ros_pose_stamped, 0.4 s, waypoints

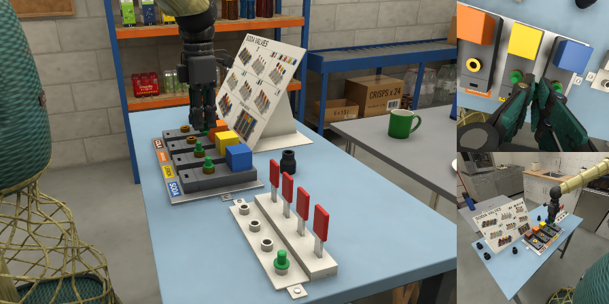R 582 -257 138, 1 -2 -100, 4 -100 2, 7. Base. Camera 445 -998 405, 23 88 -42, 96 -27 -4
pose: {position: {x: 0.5819, y: -0.2568, z: 0.1380}, orientation: {x: 1.000, y: 0.018, z: 0.003, w: 0.008}}
gripper: {position: 0.0073}
base: {forward: 0.0000, left: 0.0000, turn_left: 0.000}

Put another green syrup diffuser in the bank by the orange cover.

pose: {position: {x: 0.5707, y: -0.1586, z: 0.1210}, orientation: {x: 1.000, y: 0.018, z: 0.003, w: 0.003}}
gripper: {position: 0.0000}
